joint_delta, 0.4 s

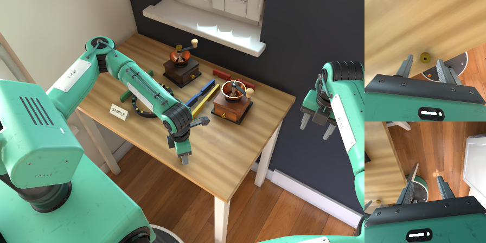R joints 110 42 -105 83 -75 90 -147, 666 -289 214, -1 1 -100, 11 -99 -1, 55. L joints 88 26 -100 120 83 -82 60, 430 37 39, -1 0 -100, -57 -82 1, 55. Torso joints 558. Base. Camera 90 -375 908, 40 47 -79, 67 -74 -9

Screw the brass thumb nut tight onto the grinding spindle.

L480498485497472510519500 B500500500
